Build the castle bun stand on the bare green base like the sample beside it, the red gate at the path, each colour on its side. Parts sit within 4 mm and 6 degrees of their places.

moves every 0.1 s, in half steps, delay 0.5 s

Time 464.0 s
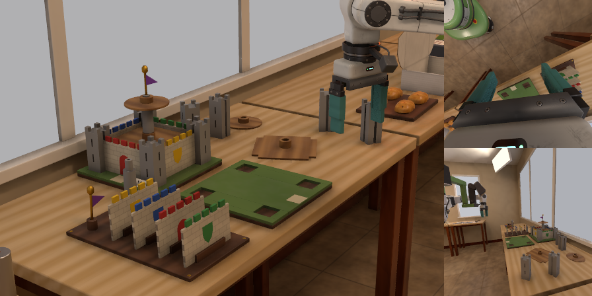C521 R564618587500600500417500444094e645573586

hold
R500496500
R500486500e500486500
R500474500e500472500
R500462500e500462500
R501452502e500458500
R501444502e498452501
R500448500e500452500
R500452500e500452500
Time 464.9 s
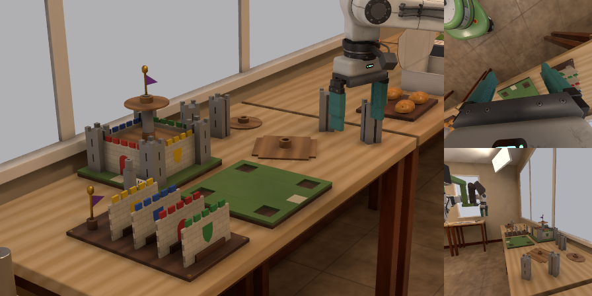C521 R564616587500600500417500444094e645572586

R500454500e500454500
R500454500e500454500
R500456500e500454500
R500454500e500454500
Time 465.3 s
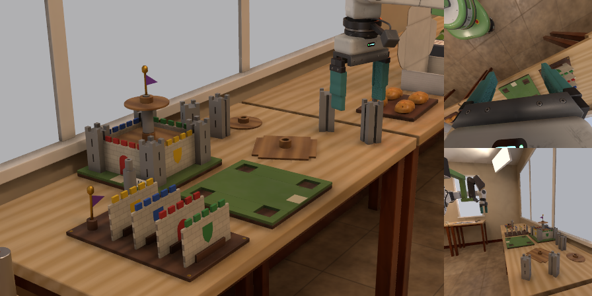C521 R564604587500600500417500444094e645560587

R502454499e500456500
R502456499e500458500
R500460500e500460500
R500460500e500458500
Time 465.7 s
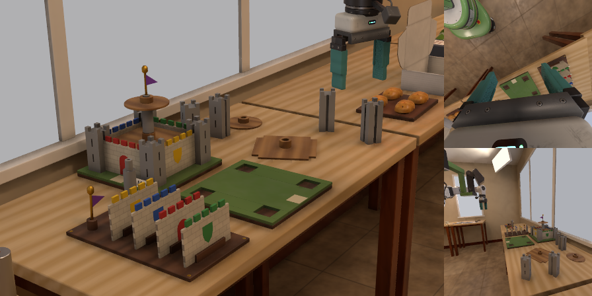C521 R564596587500600500417500444094e645553587

R500462500e500460500
R500470500e501466497
R500486500e501480497
hold
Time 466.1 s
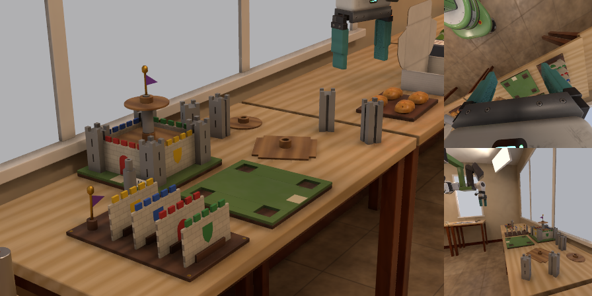C521 R564585587500600500417500444094e645541587

hold
hold
hold
R502498504500500500480
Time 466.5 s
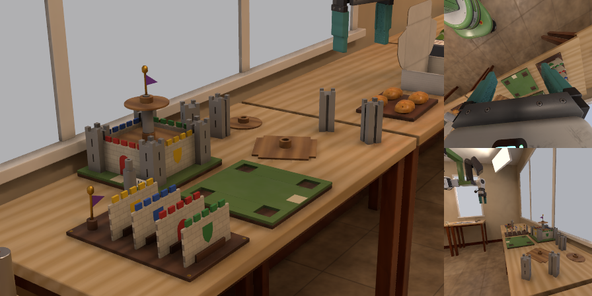C521 R564579586500600500417500444094e645534586

R506506519
R510516540500502500500
R516528567
R521536589500504500500e512510493
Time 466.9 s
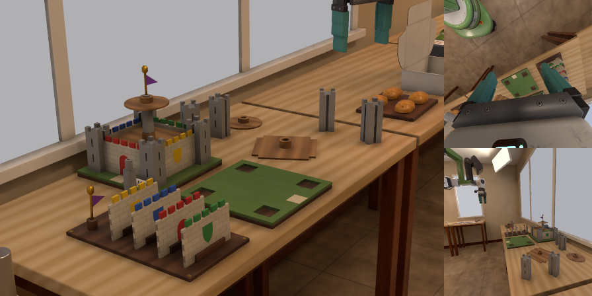C521 R564579586500600500417500444094e645534586

R527542604500506500500e506514494
R529546612e496516497
R529548616502504499500e491514500
R528548617502506499500
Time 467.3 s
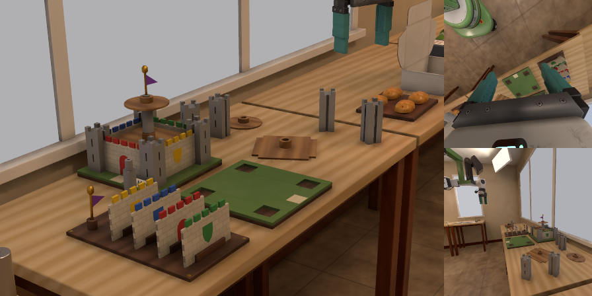C521 R566583595500600500417500444084e647536585

R528546614502506499500
R528546614502504499500
R528548614500504500500e453516519
R529548616500506500500e445512525
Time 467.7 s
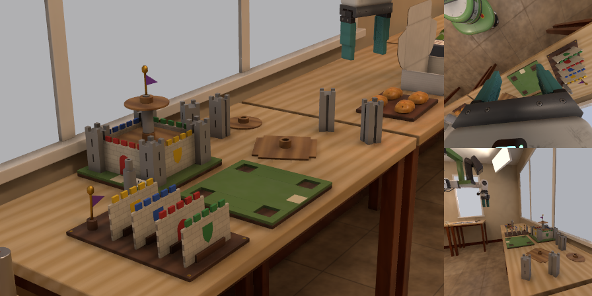C521 R572593618500600499415499447074e647538585

R528548614e437514535
R528548614502504499500e433522539
R528548614502506499500e427524549
R529546616
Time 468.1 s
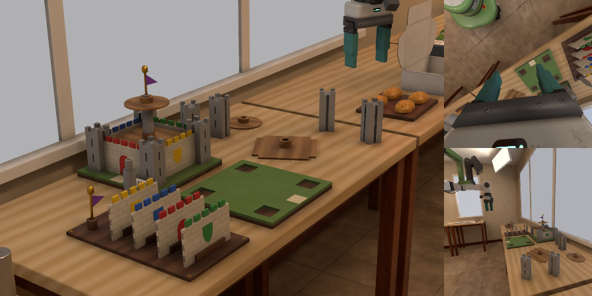C521 R578603643500600499413500450074e638543587

R528546614501504502500
R528548614501506502500
R528548614500506500500
R500500500500500500500
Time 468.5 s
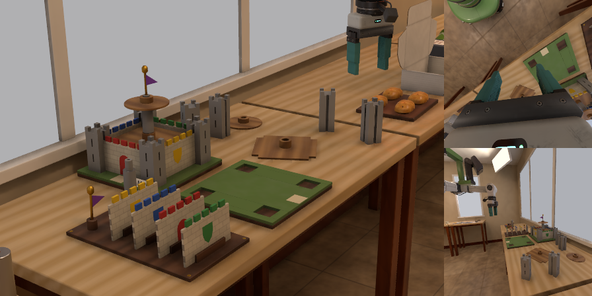C521 R584614667500600500411500454074e624546596

hold
hold
hold
hold
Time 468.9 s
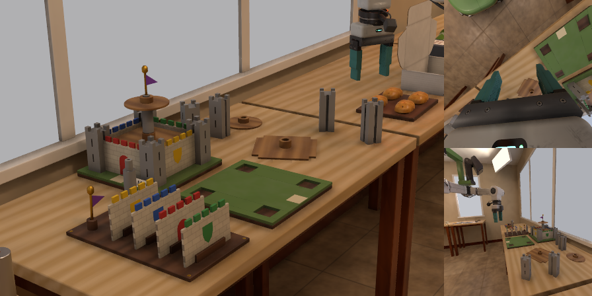C521 R590624692500600500410500457074e607553613

hold
Re500512500
Re501544497
Re504570495
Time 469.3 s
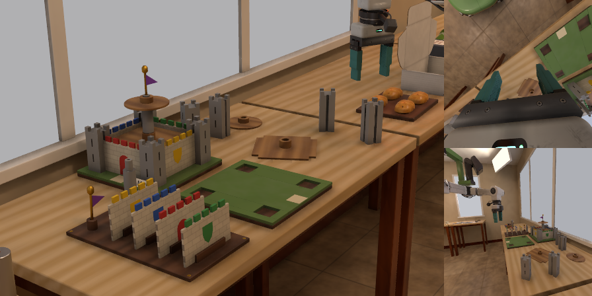C521 R588622686500600500410499456074e611552608

Re505578497
Re503570505
Re504574507
Re506574511
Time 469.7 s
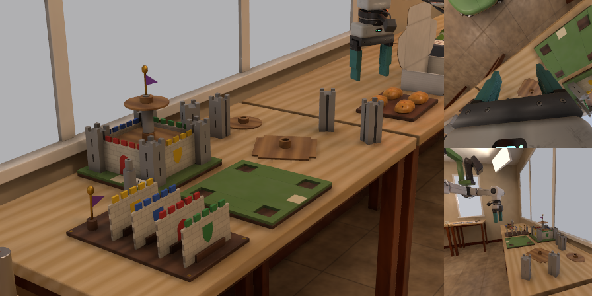C521 R588622686500600500410499456074e611556607

Re506572515
Re506568519
hold
hold
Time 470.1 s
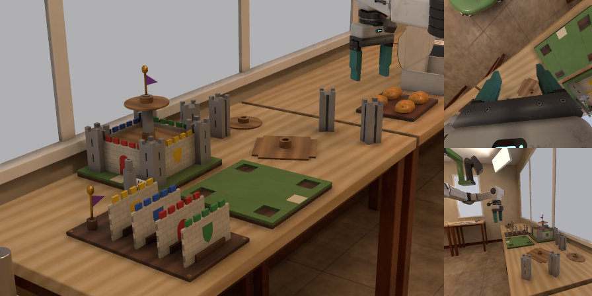C521 R588622686499600500410500456074e612572608

hold
R505514513e494498506
R509532529500502500500e486488512
R512554548e475478521
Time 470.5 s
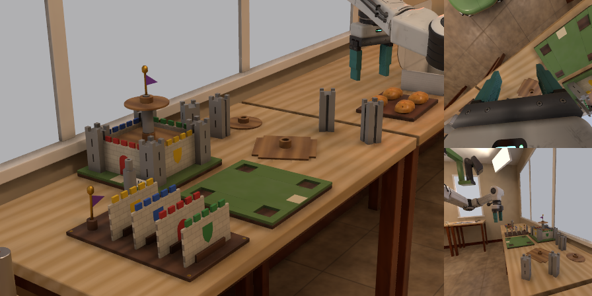C521 R588622686500600500410500456074e613584610

R515568560500502500500e470498537
R518574570500502500500e471528555
R520572578500504500500e472542565
R522564586e471540575
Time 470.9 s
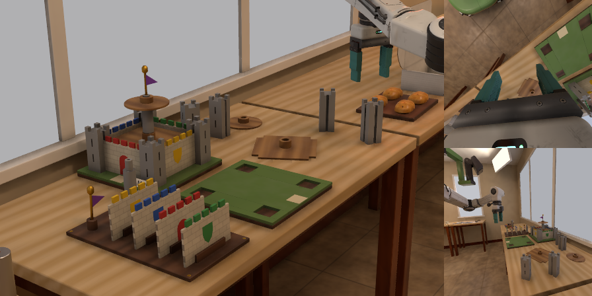C521 R589624688500600500410500456074e613585611

R523554592502504499500
R524542598502504499500
R526532602501504502500
R527524604501504502500
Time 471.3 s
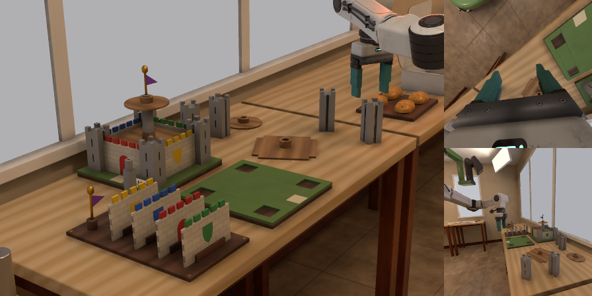C521 R592640703500600499409499458074e605588623

R527518604500506500500
R525514605e482504605
R526510606502504499500
R525508605503504501500
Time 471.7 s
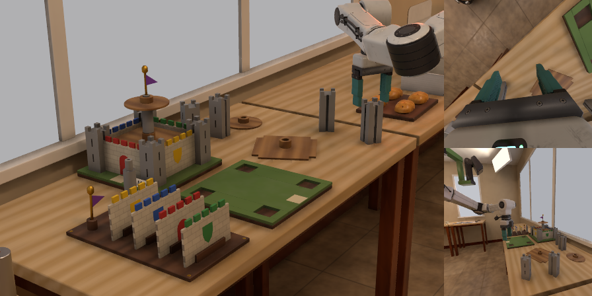C521 R597650724500600499408500461074e599595642

R524510598501504502500
R520508578501504502500
R515506553
R506502528502502499500
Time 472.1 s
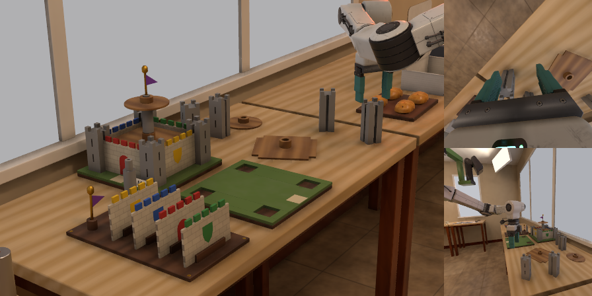C521 R602653744500600499407500463074e596596659

hold
hold
hold
hold
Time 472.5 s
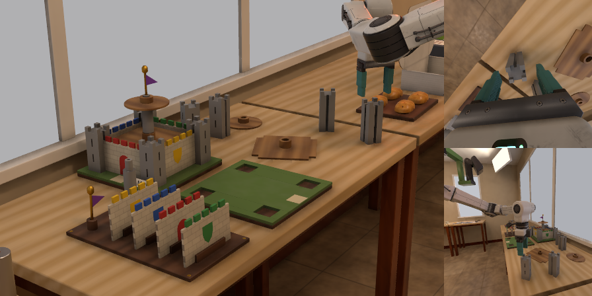C521 R607655763500600499406499466074e596597680

hold
hold
R499514503
R497530506
R497540504e506512503
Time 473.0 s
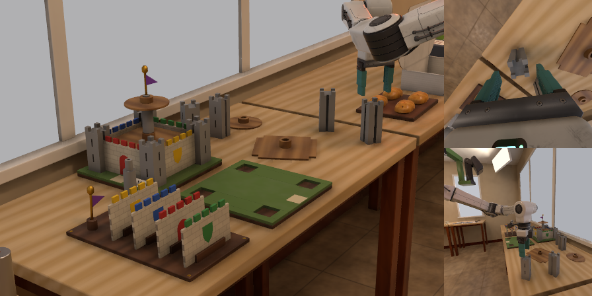C521 R607656765500600500406500467074e597597683

R498544501e507512501
R498544501
R500546500
R500542500
R500534500
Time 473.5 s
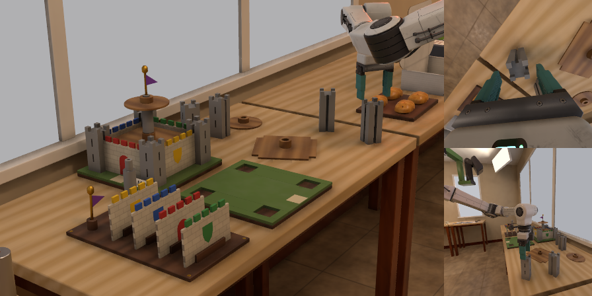C521 R607661766500600500406500467074e598599684

R502520499
hold
hold
R500498500500500500467
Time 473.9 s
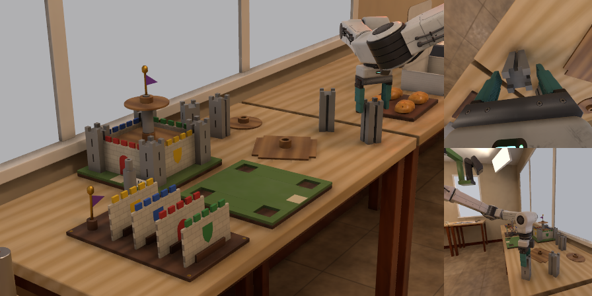C521 R607671766500600500406500467074e600603684

hold
hold
hold
R500500500
hold
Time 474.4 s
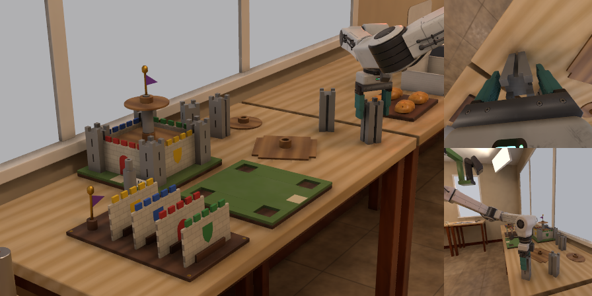C521 R607673766500600500406500467074e601604684

hold
hold
hold
hold
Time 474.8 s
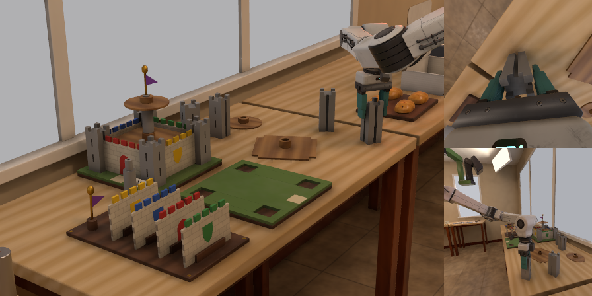C521 R607673766500600500406500467054e601604684

R500486500
R499474498
R491464487501504502500
R482462471500508500500
R465464444500518500500e480476443
R447472420500526500500e479472420
R437480402500530500500e484474404
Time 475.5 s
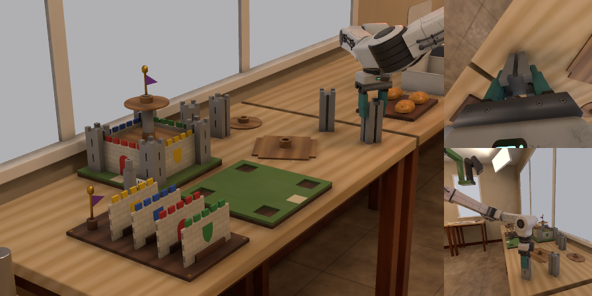C521 R607672766500600500406500467050e600603684

R434482397499534498500e491474400
R433484393497534499500e498474401
R431484394498534501500e504472407
R431486394500534500500e509472408
